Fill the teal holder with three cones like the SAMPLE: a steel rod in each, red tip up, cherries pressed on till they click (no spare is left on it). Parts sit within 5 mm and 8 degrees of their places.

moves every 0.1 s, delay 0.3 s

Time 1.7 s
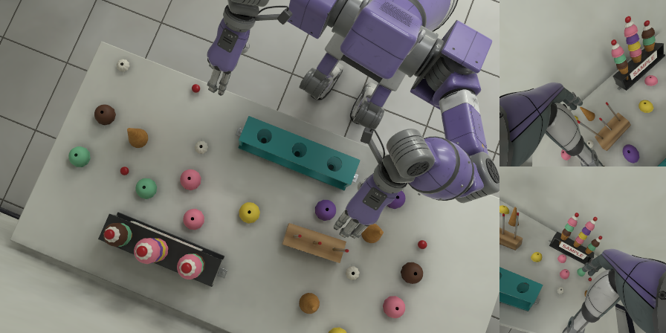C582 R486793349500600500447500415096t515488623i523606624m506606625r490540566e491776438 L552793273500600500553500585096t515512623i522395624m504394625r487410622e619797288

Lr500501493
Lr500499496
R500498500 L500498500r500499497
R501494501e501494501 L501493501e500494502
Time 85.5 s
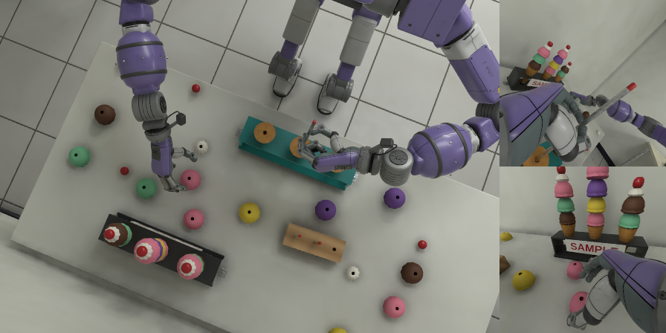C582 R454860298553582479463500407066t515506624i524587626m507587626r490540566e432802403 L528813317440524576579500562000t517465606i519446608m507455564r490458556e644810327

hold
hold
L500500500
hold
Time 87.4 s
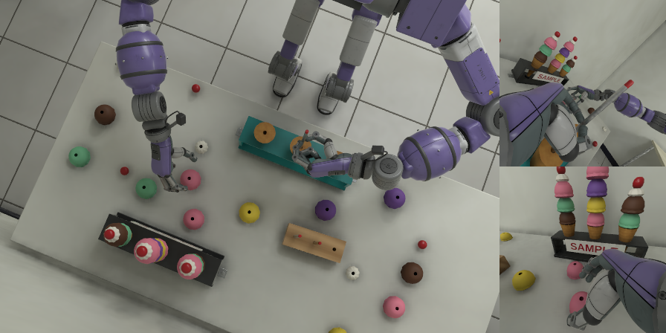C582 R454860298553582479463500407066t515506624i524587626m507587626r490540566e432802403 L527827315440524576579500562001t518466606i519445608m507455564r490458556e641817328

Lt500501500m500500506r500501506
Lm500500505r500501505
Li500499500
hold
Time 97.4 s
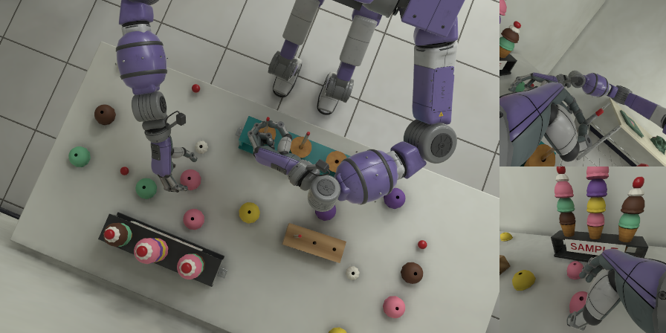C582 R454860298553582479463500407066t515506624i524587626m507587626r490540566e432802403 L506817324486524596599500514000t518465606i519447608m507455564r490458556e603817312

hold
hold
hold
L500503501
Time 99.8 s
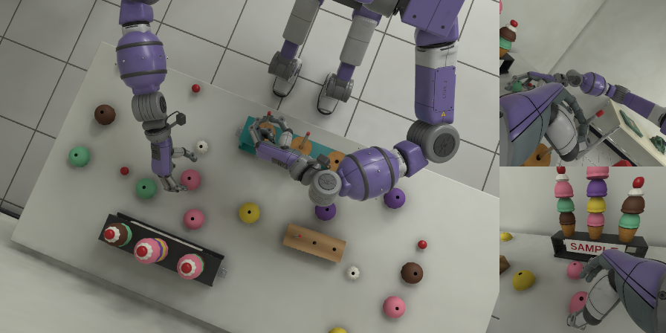C582 R454860298553582479463500407066t515506624i524587626m507587626r490540566e432802403 L506816327486524596599500514000t518465606i520447608m507455564r490458556e604817312

L499502500
L499502501
L499503501
L500503500
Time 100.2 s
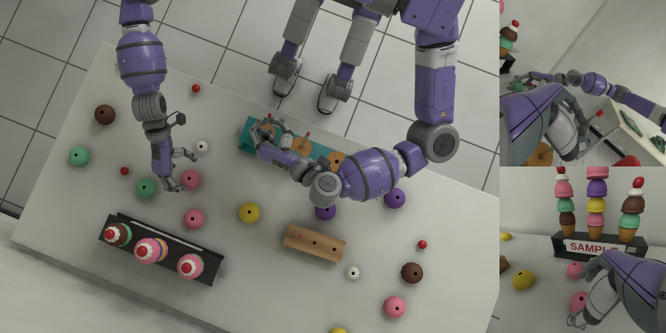C582 R454860298553582479463500407066t515506624i524587626m507587626r490540566e432802403 L506817326486524596599500514000t518465606i520447608m507455564r490458556e604817313

hold
L500501500
hold
hold
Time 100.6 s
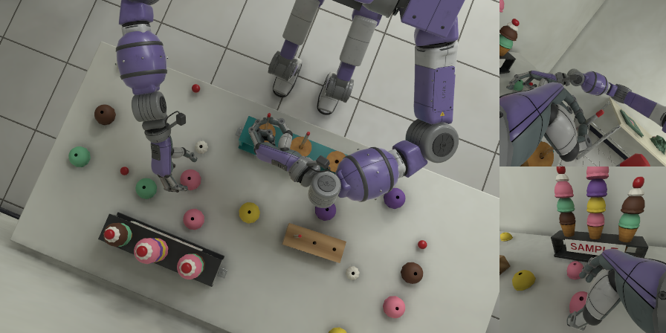C582 R454860298553582479463500407066t515506624i524587626m507587626r490540566e432802403 L506818326486524596599500514000t518465606i520447608m507455564r490458556e604818313

L498508497
L497516494
L497523495
L498525497e497506504
L499521499
L500515500t501497499i500503497
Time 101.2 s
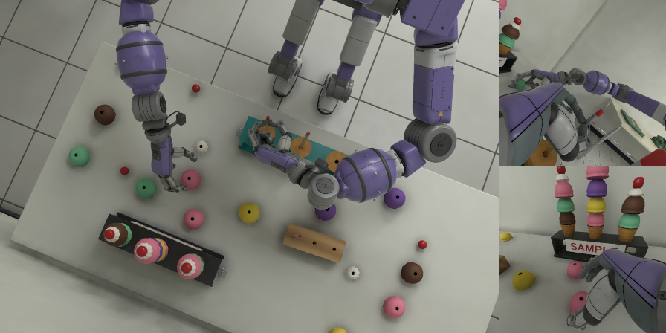C582 R454860298553582479463500407066t515506624i524587626m507587626r490540566e432802403 L505822325486524596599500514000t518465606i520447608m507455564r490458556e603819313

L500509501t500499500i500501499
Lt500501500i500499500
Lt500502500i500499500
Lt500502500i500498500
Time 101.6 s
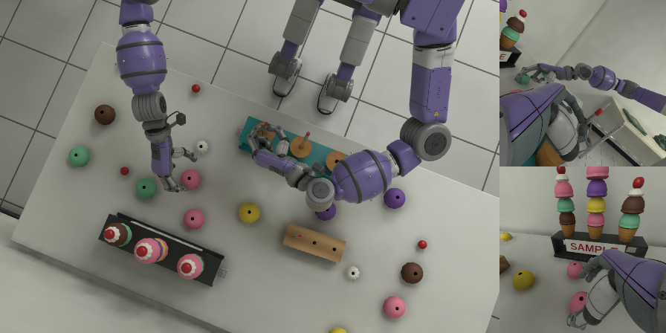C582 R454860298553582479463500407066t515506624i524587626m507587626r490540566e432802403 L505830324486524596599500514000t518465606i520447608m507455564r490458556e601822315

Lt500503500i500496500m500500501r500500501
Lt499508501i499489500m500501505r500501505
Lt499508500i498489500m500500506r500502506
Lt499504500m500500506r500502506
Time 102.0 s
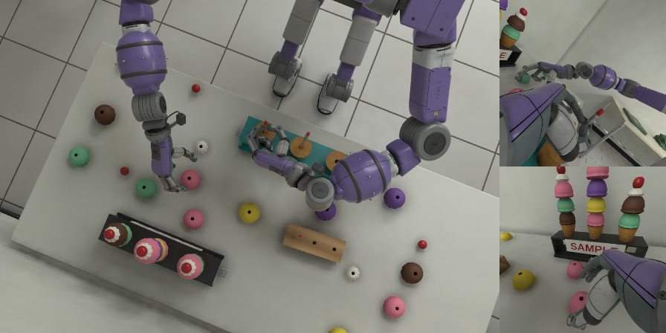C582 R454860298553582479463500407066t515506624i524587626m507587626r490540566e432802403 L505831325486524596599500514001t518466606i520446608m507455564r490458556e601822315

Lm500501505r500501505
Lm500501504
Lr500500502
hold
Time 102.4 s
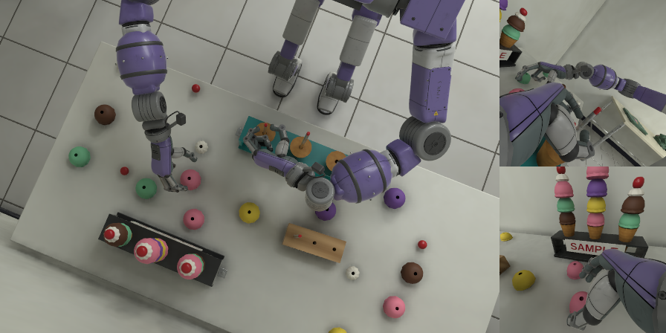C582 R454860298553582479463500407066t515506624i524587626m507587626r490540566e432802403 L505831325486524596599500514014t518474607i518434608m507455570r490460562e601822315

hold
L503499485500499500500
L506497470500497500500
L512490460500493500500
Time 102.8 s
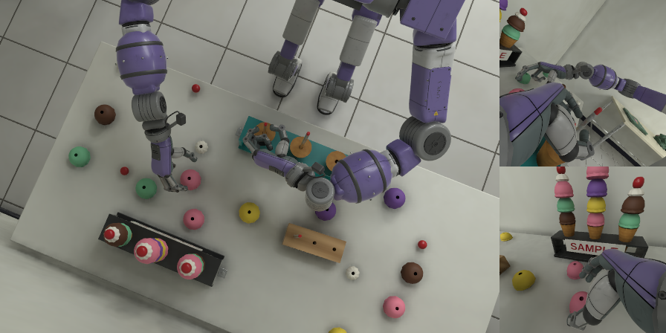C582 R454860298553582479463500407066t515506624i524587626m507587626r490540566e432802403 L505831325486524596599500514013t517473607i518433608m507456574r490460566e601822315

L516483460500488500500
L519477462500484500500
L520475464500482500500e532487499
L521476463500481500500e533486500
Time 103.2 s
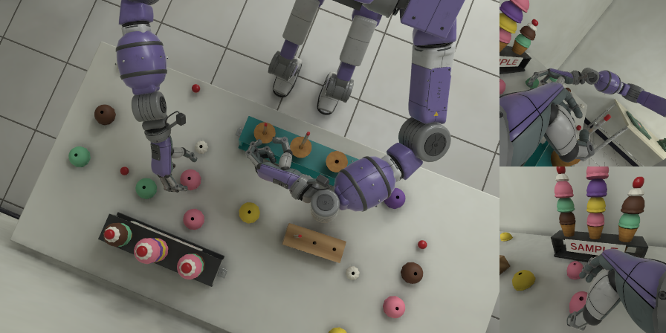C582 R454860298553582479463500407066t515506624i524587626m507587626r490540566e432802403 L507829314481524595598500519013t517473607i518433608m507456574r490460566e601820314

L522479462500481500500
L521482463501481500500
L522483461500481500500
L522490462500481500500
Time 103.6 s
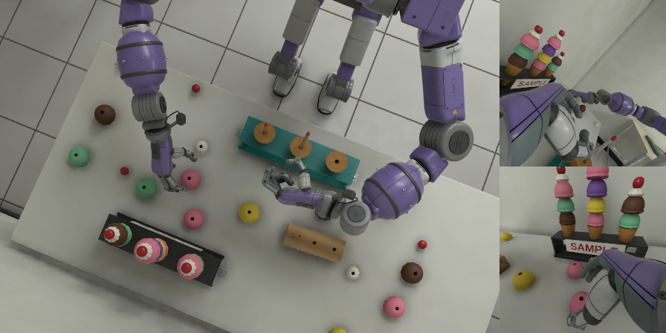C582 R454860298553582479463500407066t515506624i524587626m507587626r490540566e432802403 L514819298458525588590500543013t517473607i518433608m507456574r490460566e613815313

L522496461500481500500
L522504461500481500500
L521512463500481500500e514499507
L519522467500481500500e513504509
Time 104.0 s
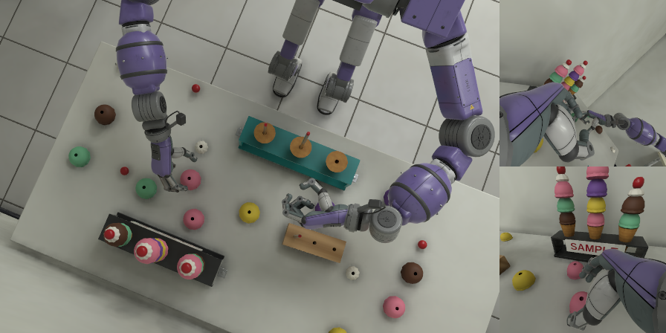C582 R454860298553582479463500407066t515506624i524587626m507587626r490540566e432802403 L522813281436524573575500566013t517473607i518433608m507456574r490460566e623811314

L517530472500481500500e512510512
L513537479500481500500e511515514
L510540484500481500500e509517515
L507544490500481500500e507519517
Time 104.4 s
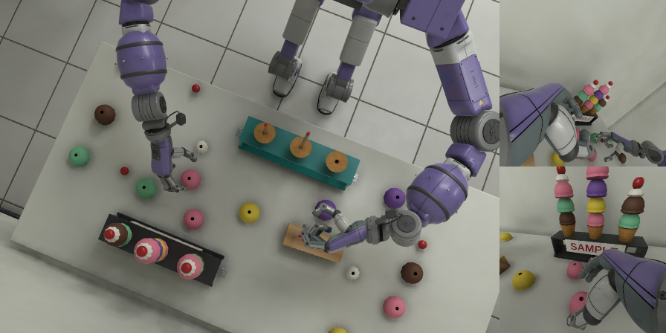C582 R454859298553582479463500407066t515506624i524587626m507587626r490540566e432802403 L530817265419524553555500584013t517473607i518433608m507456574r490460566e629811317

L505544494500481500500e505520517
L503539497500484500500e502519515
L503532498500487500500e499516512
L501517499499493500500e499509507
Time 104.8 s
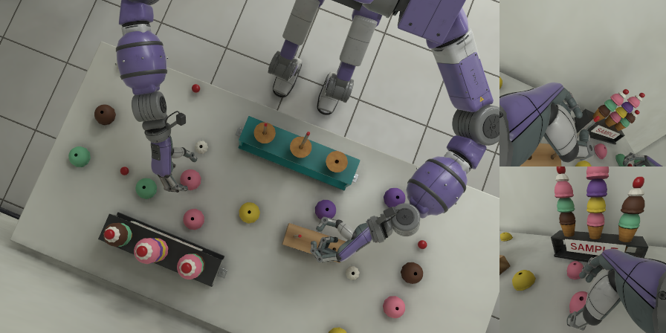C582 R454860298553582479463500407066t515506624i524587626m507587626r490540566e432802403 L534834256408524529530500595013t517473607i518433608m507456574r490460566e633818323

L500506500
hold
L500500500
L498500500
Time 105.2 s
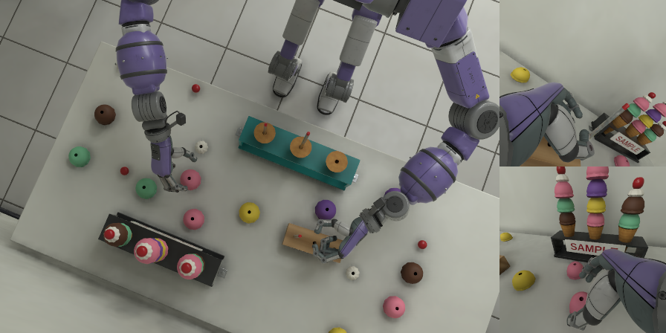C582 R454859298553582479463500407066t515506624i524587626m507587626r490540566e432802403 L535847255404524512512500599013t517473607i518433608m507456574r490460566e633825328

L487500501
L475500502
L472500503
L478500502
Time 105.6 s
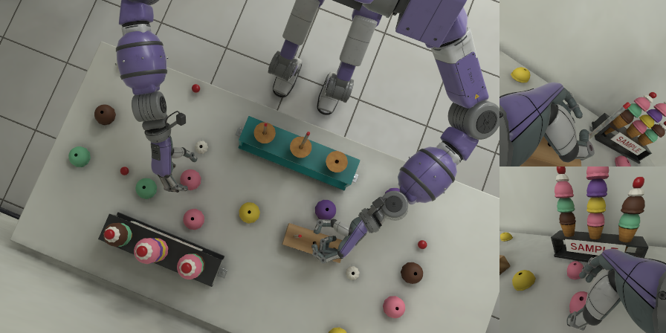C582 R454860298553582479463500407066t515506624i524587626m507587626r490540566e432802403 L534847255404524512512500599013t517473607i518433608m507456574r490460566e633825328

L488500501
L495500501
hold
Lt500497500i500503500
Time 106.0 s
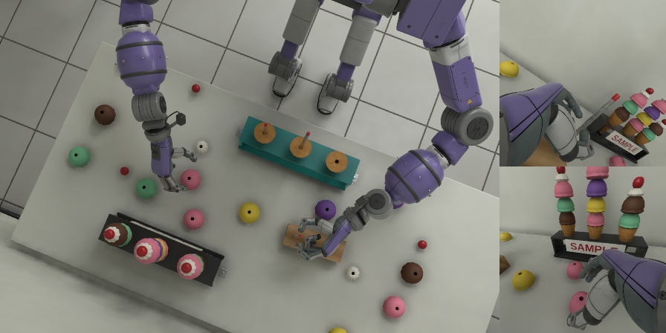C582 R454860298553582479463500407066t515506624i524587626m507587626r490540566e432802403 L524847256404524512512500599013t517473607i518433608m507456574r490460566e628824325

Lt500495500i500505500
Li500505500
Lt500497500i500505500
Lt500498500i501505500
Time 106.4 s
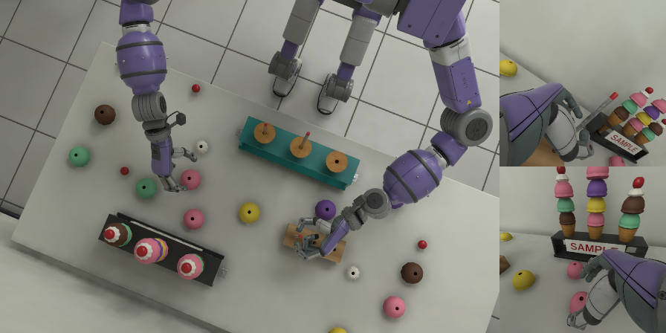C582 R454860298553582479463500407066t515506624i524587626m507587626r490540566e432802403 L524847256404524512512500599011t517472607i518435608m507456574r490460566e627824324

Li501506500
Lt500498500i501506500
Lt500497500i500506500
Lt500496499i500505499
